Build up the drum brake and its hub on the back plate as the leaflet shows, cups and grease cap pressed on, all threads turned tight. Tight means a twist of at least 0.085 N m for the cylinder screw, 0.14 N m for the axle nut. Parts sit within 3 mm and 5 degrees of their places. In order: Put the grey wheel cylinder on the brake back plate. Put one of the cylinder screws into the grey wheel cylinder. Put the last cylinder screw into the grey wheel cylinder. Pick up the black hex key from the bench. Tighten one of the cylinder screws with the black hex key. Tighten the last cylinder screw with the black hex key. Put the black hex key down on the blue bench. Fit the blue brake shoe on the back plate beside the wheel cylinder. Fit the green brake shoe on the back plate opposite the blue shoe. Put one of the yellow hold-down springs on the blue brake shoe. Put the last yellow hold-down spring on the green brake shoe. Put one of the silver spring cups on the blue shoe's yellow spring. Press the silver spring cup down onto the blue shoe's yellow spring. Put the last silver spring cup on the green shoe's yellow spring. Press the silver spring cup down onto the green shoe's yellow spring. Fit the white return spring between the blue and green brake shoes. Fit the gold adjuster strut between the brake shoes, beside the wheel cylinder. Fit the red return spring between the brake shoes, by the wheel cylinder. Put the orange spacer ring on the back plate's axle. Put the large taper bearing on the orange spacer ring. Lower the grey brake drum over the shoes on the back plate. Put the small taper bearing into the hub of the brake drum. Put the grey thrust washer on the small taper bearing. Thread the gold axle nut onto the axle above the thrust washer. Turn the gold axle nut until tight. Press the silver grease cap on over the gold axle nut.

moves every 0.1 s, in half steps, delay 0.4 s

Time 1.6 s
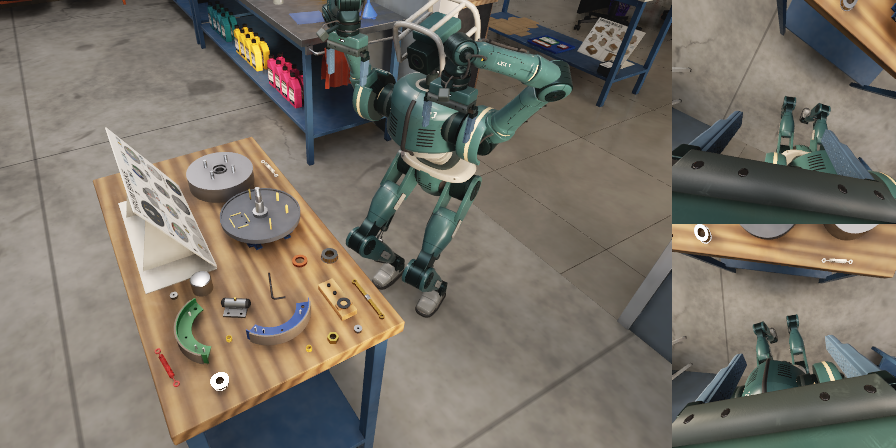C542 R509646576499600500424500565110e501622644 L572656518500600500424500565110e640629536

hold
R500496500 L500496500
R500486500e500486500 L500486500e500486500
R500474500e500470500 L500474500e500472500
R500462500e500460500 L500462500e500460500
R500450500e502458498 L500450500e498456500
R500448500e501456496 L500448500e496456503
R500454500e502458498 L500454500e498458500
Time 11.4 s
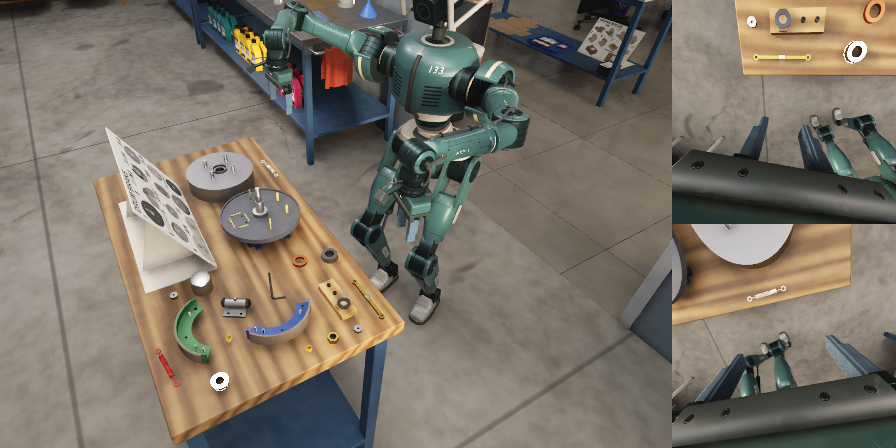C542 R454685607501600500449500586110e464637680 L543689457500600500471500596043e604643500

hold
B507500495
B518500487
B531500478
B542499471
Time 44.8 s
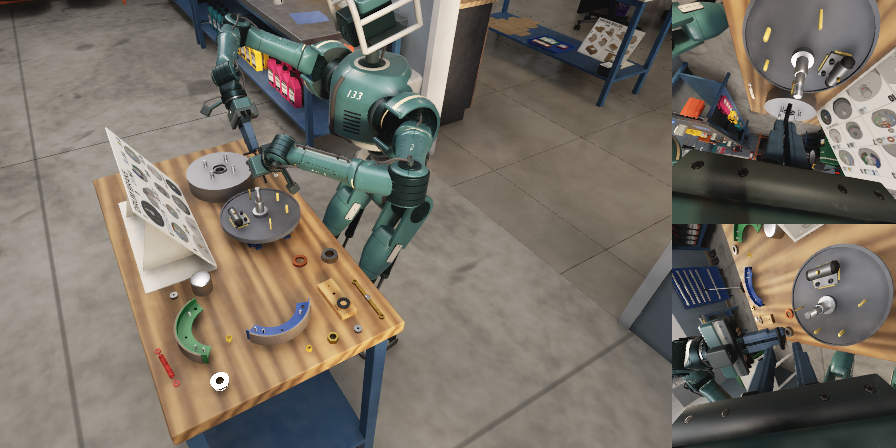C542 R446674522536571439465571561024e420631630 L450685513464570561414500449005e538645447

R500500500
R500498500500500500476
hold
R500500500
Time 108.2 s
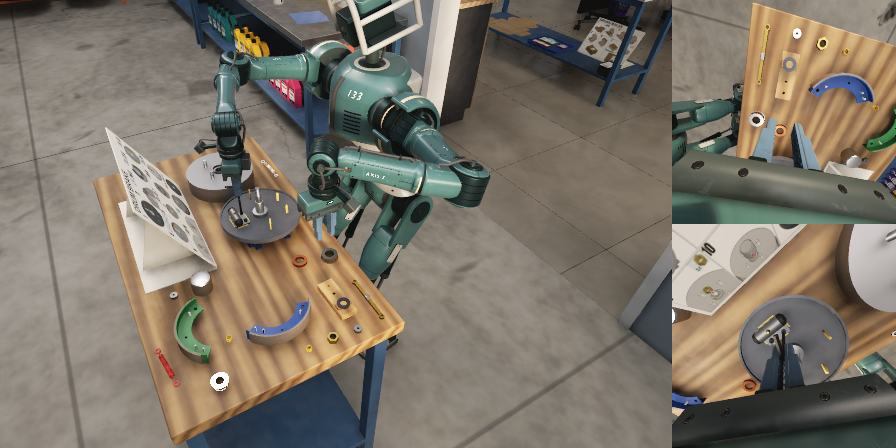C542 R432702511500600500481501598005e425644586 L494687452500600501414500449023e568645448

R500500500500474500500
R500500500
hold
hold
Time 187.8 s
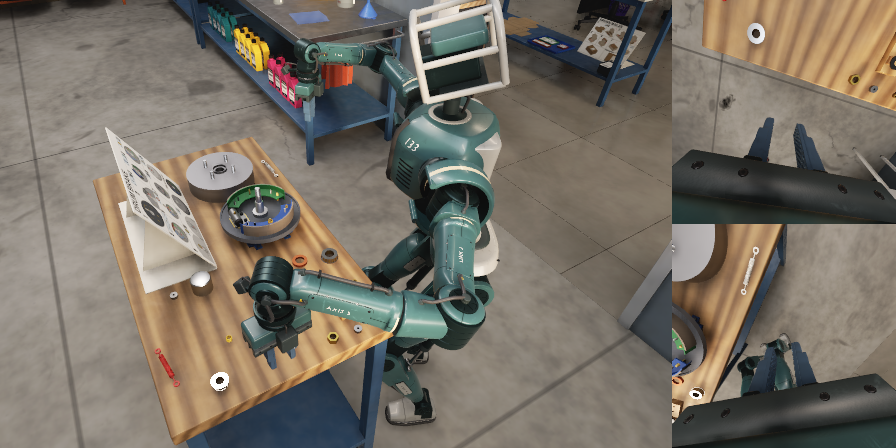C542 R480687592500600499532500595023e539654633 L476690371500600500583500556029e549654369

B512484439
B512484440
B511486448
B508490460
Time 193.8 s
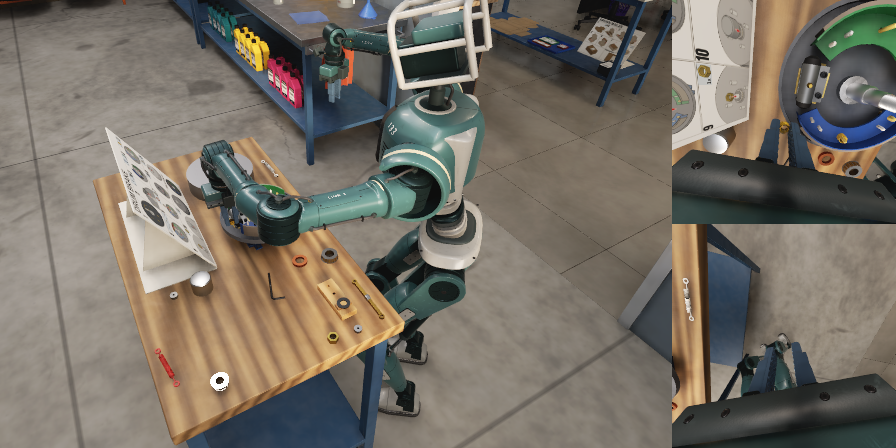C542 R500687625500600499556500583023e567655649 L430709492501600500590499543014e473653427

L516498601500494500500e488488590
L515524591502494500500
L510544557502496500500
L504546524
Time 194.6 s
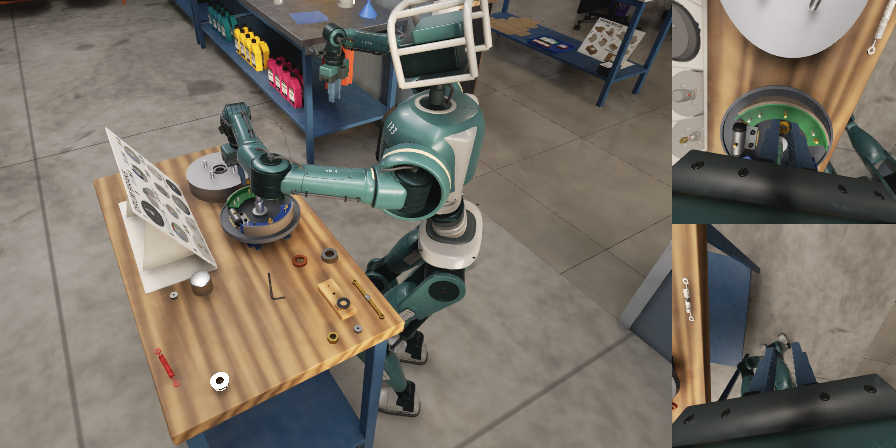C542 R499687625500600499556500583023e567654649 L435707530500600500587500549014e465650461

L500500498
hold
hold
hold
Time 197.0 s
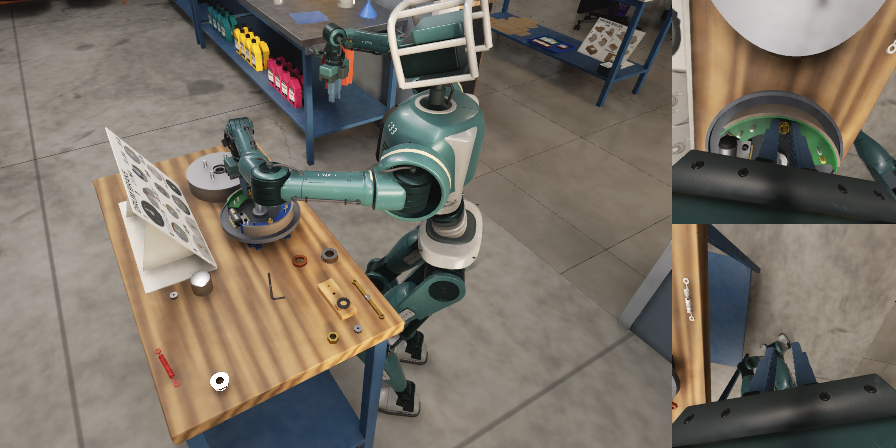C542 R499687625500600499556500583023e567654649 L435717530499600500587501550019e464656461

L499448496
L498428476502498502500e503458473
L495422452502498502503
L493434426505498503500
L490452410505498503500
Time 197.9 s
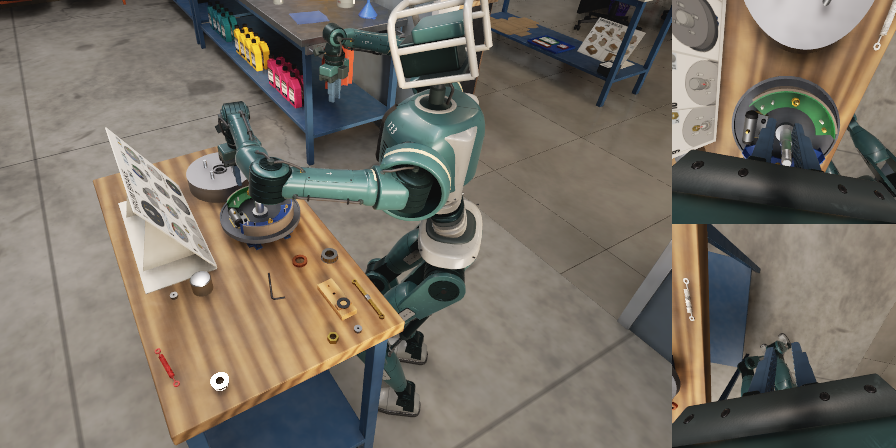C542 R499687625500600499556501583023e567654649 L434700521497600502586501551024e466648451

L491492394502498502500
L488494392502498502503
L483498397504498501500
L475506399504496501500
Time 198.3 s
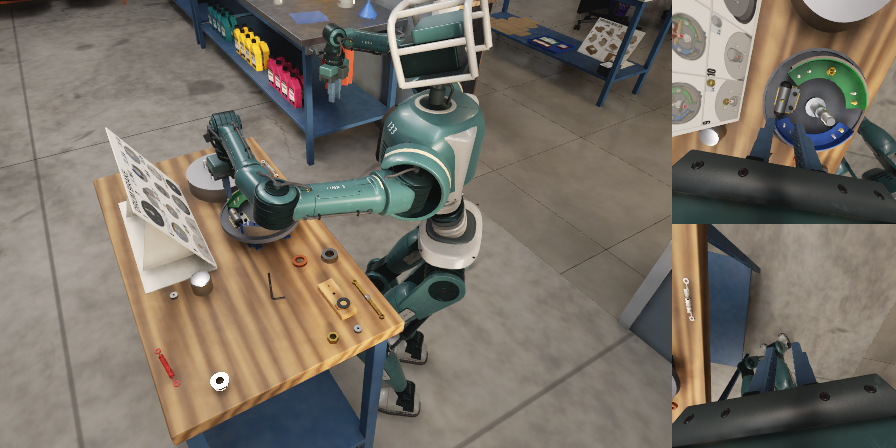C542 R499687625500600499556500583023e567654649 L432695499496600505585501553027e472647431

L466520403502496502500e531510460
L455532411502498502504e522510474
L445544423e510514488
L437556436
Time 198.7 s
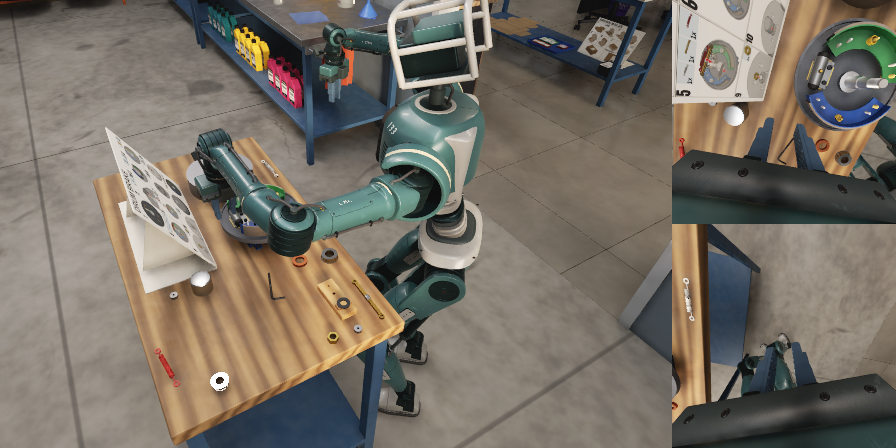C542 R499687625500600499556501583023e567654649 L430694476494600508584501554030e481649414

L431566454
L426572465
L428574475
L431572480500498502503
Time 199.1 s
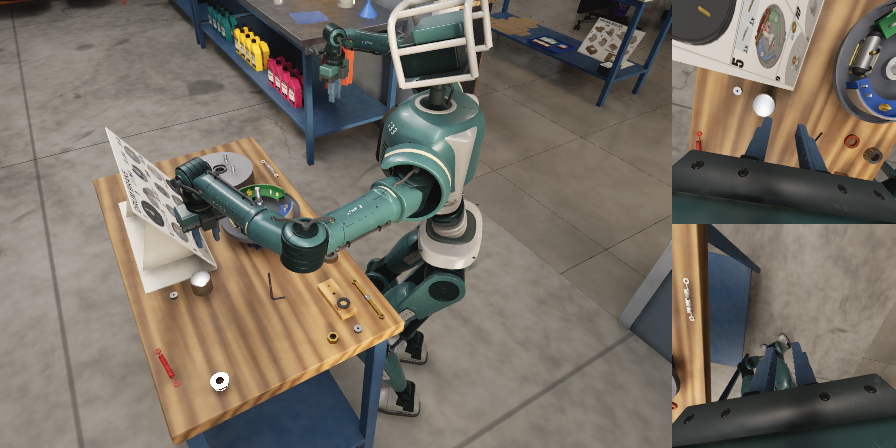C542 R500687625500600499556500583023e567654649 L421700456494599510583500556034e486652408

L442560484
L459542489498500502500
L479520498
L492506501
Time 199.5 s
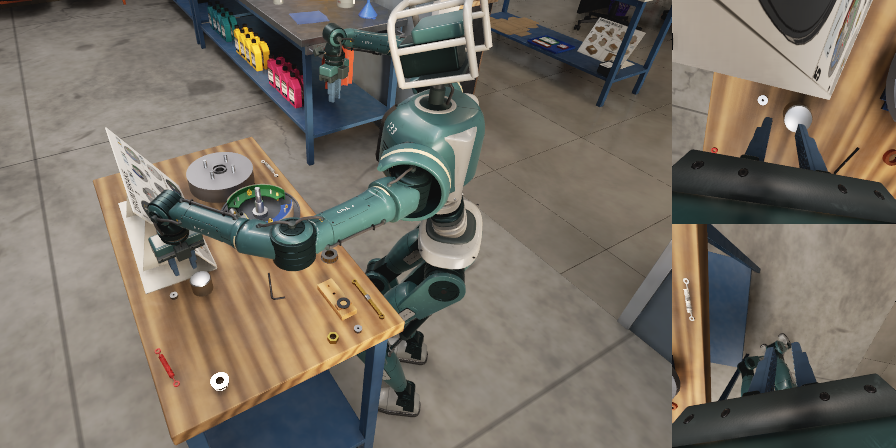C542 R499687625500600499556500583023e567654649 L406715448494599510583499556034e479658415

hold
hold
hold
hold
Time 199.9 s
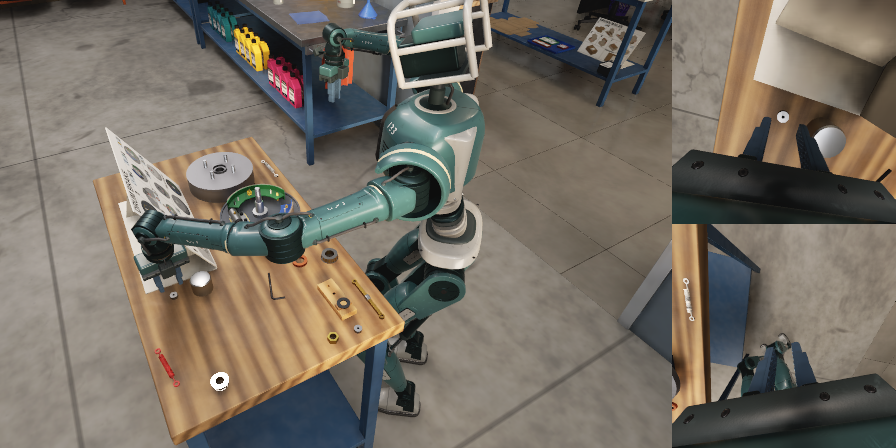C542 R499687625500600499556500583023e567654649 L397724445494599510583500556037e474662424

L500522502
L499544504502500500500
L498552502
L500544502
L502526500
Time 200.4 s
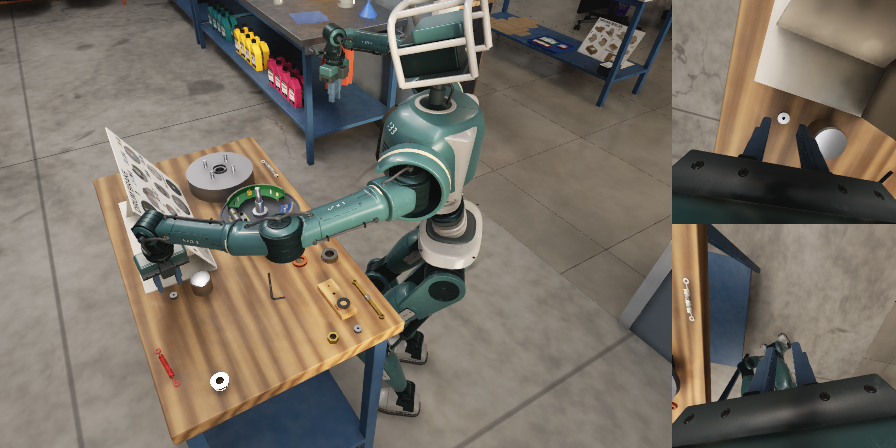C542 R499687625500600499556500583023e567654649 L397725445493599510583501556037e474662424

L500508500e498496502
hold
hold
hold
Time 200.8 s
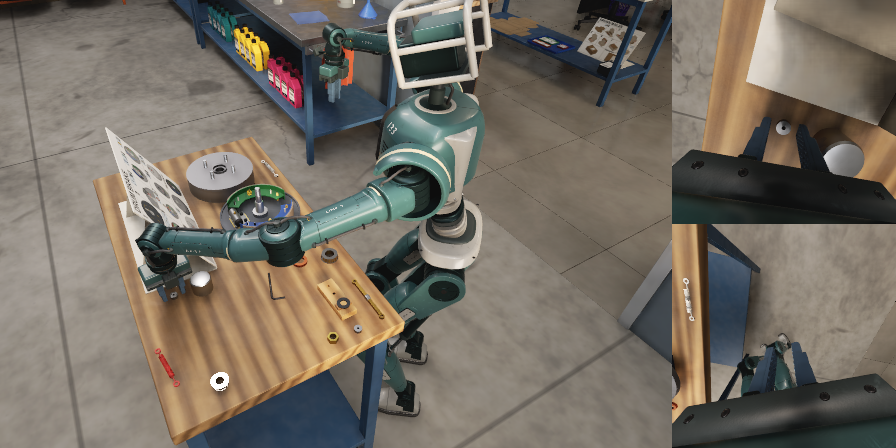C542 R499687625500600499556500583023e567654649 L397735445493599510583500556037e473667426

L500500500500498500464
hold
L500498500500500500500
hold
hold
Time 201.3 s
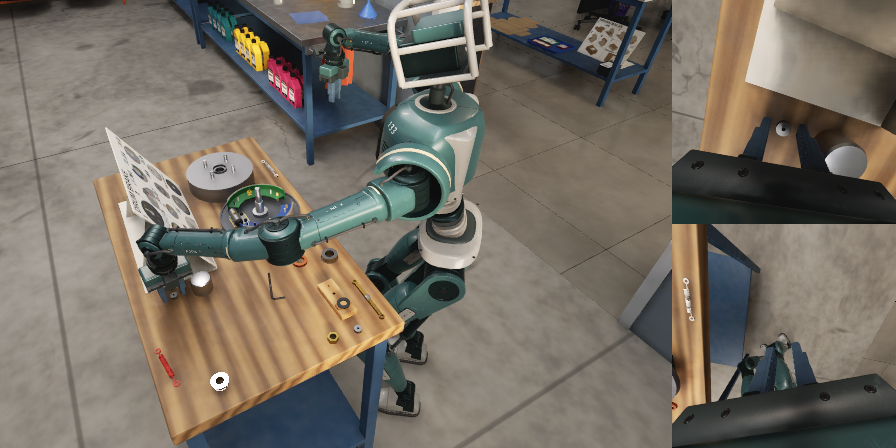C542 R499687625500600499556500583023e567654649 L397735445493599510583500556037e473666426

hold
hold
hold
L502474500
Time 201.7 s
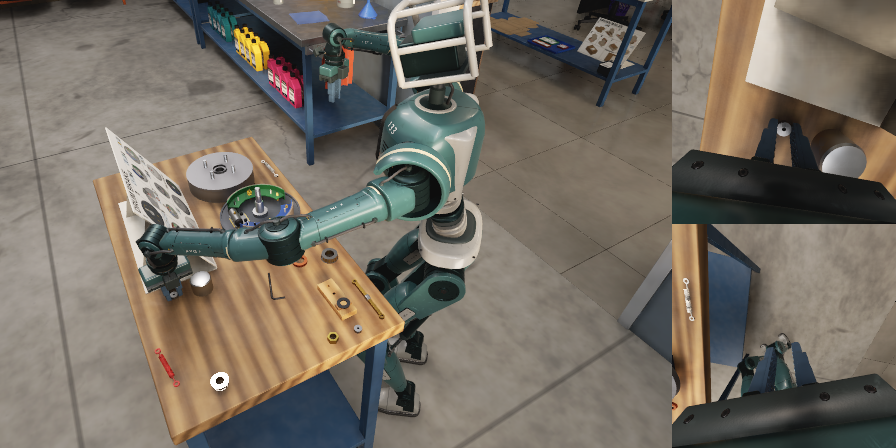C542 R499687625500600499556500583023e567654649 L397735445493599510583500556019e473666426

L507446503
L528424509500502500500
L552420515500504500500
L577434520
L596454525500502498500e553476433
L601472532500504498500e549484444
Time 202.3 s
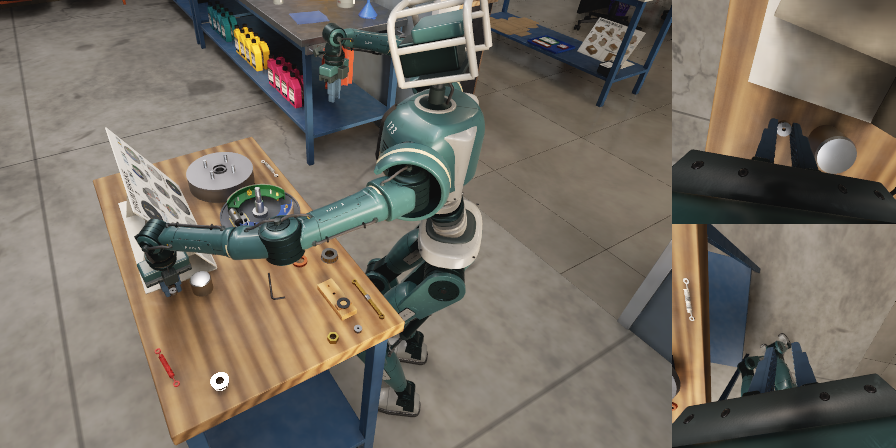C542 R499687625500600499556500583023e567654649 L397729446493599510583500556019e474664424

L603482542e546490453
L600488555502502498500
L591486565502502498500
L579486575
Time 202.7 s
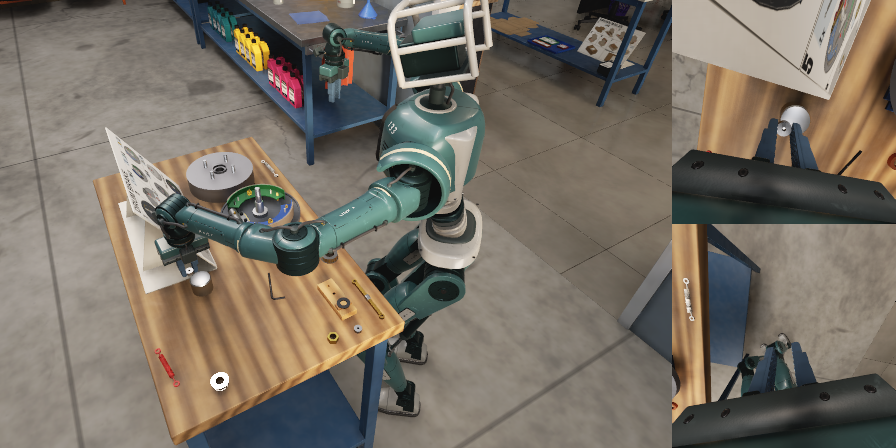C542 R499687625500600499556500583023e567654649 L412715450492599510584501555019e483658410

L571486587500504498500
L562488594
L554490596e461484542
L551492599502504498500
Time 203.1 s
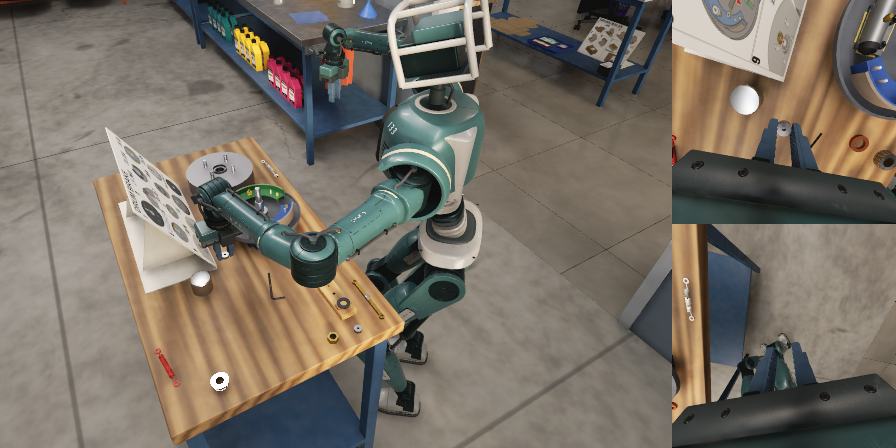C542 R500687625500600499556500583023e567654649 L433711461492599510585501553019e491656403

L547496591
L538506574500502500500
L523514549
L513512524
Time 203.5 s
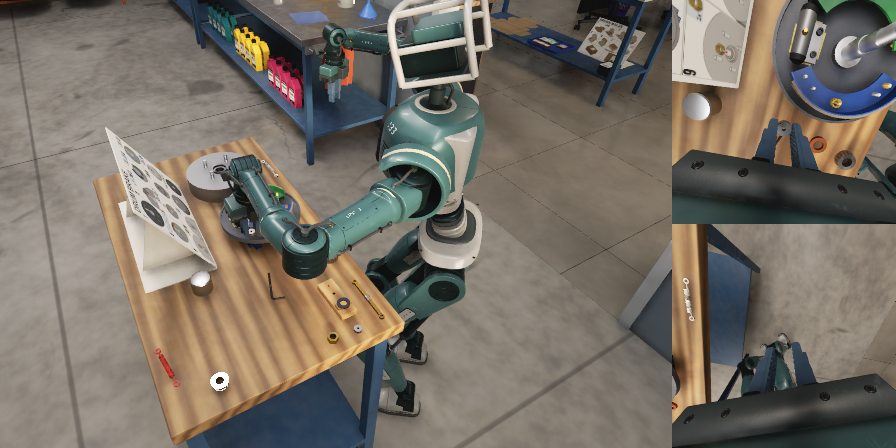C542 R499687625500600499556500583023e567654649 L446709481493599510586501552019e485654408

hold
hold
hold
L500500500
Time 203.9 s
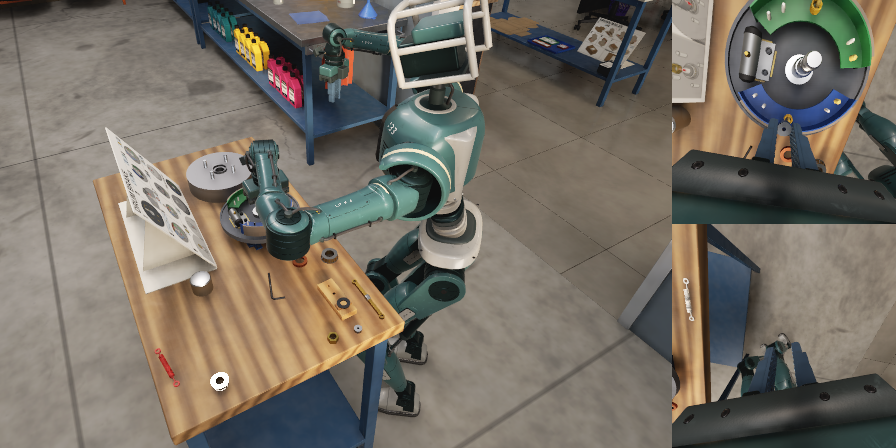C542 R499687625500600499556500583023e567654649 L454709497493599510586501550019e477654418

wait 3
L498504500
L498510500
L500516500
L500518500
L500516500
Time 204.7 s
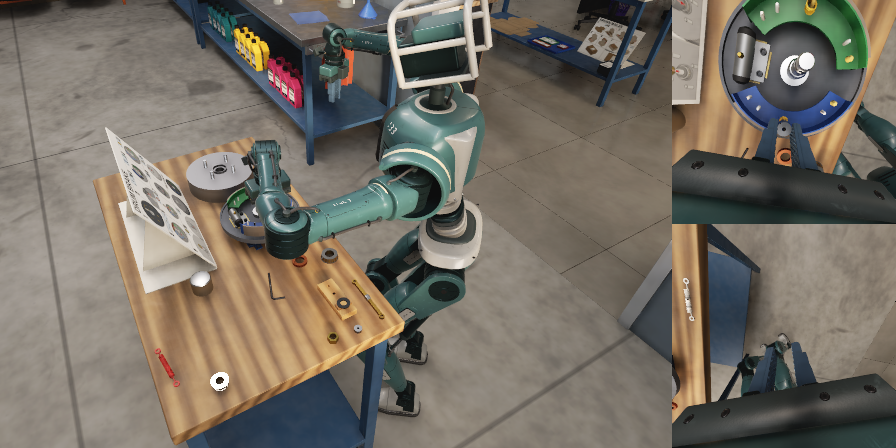C542 R499687625500600499556500583023e567654649 L455710497493599510586501550019e477654419

hold
hold
L500502500
hold
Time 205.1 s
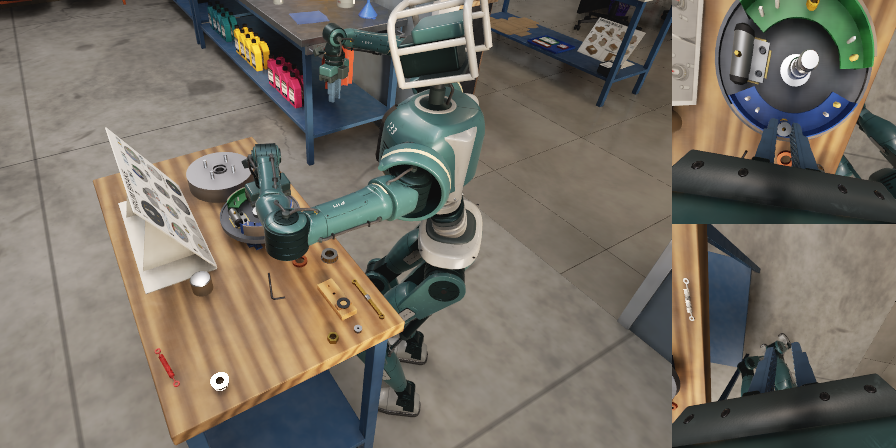C542 R499687625500600499556500583023e567654649 L454713497493599510586501550019e477655419

L500502500500500498510
L500500500500500498508
hold
hold
L500498500498500500500
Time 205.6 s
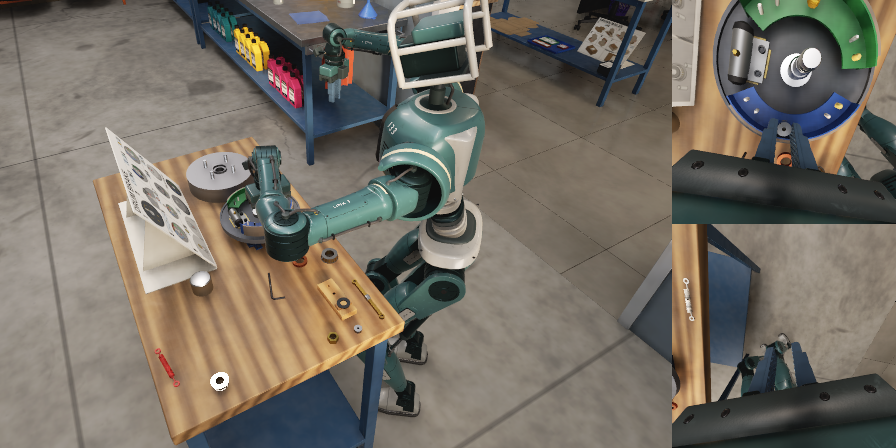C542 R500687625500600499556500583023e567654649 L454714497493599511586501550019e477656419

L500492500489500494500
L500484498481500487500
L500486500484500491500
L500492500
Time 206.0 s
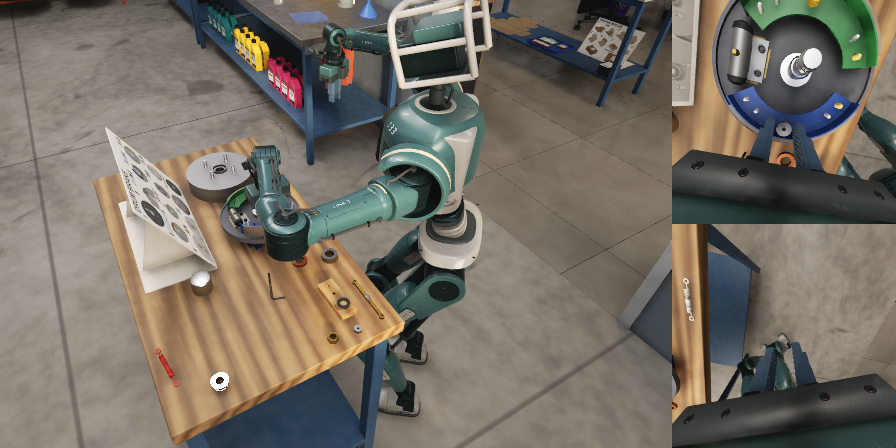C542 R499687625500600499556500583023e567654649 L454714497494599510586500550027e477656419

hold
hold
L500500500500500498474
hold
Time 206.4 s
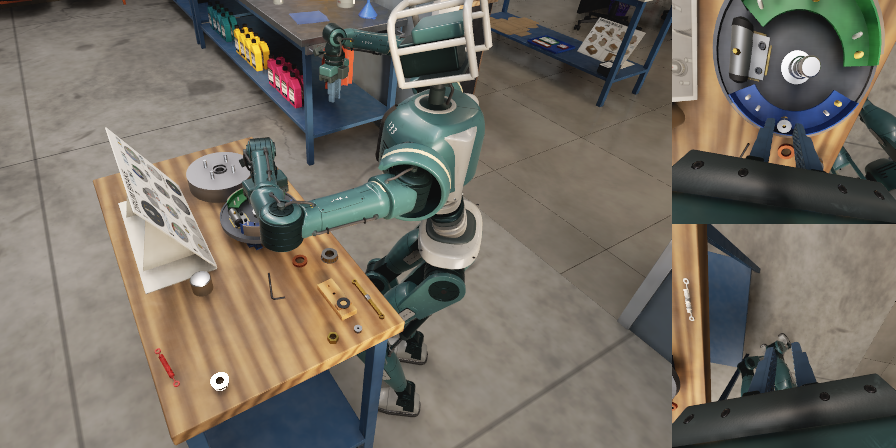C542 R499687625500600499556500583023e567654649 L454712497500600501586500550027e474654424

hold
hold
hold
hold
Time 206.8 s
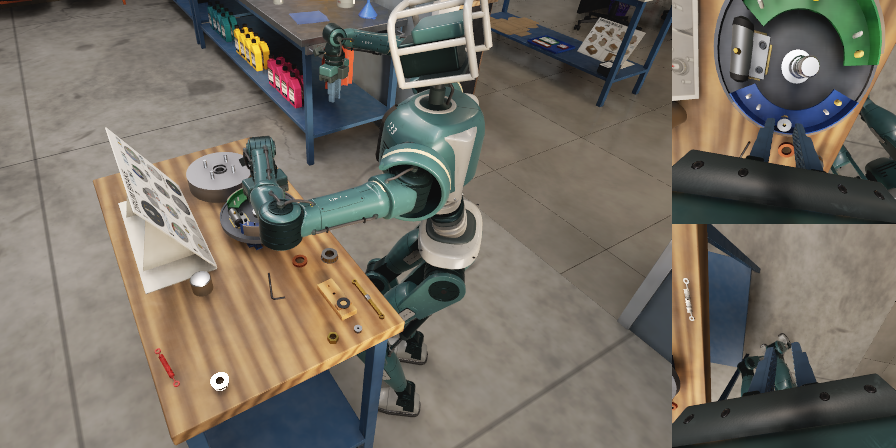C542 R499687625500600499556500583023e567654649 L454711497500600500586500550025e474653424

L500502500
L500506500
L500512500
L500516500
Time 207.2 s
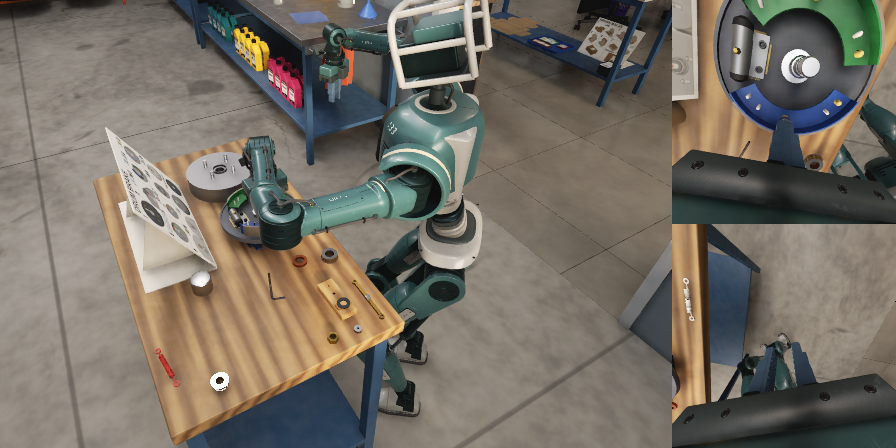C542 R499687625500600499556500583023e567654649 L454711497500600500586500550000e474653425

L500518500
L500524500
L500528500
hold
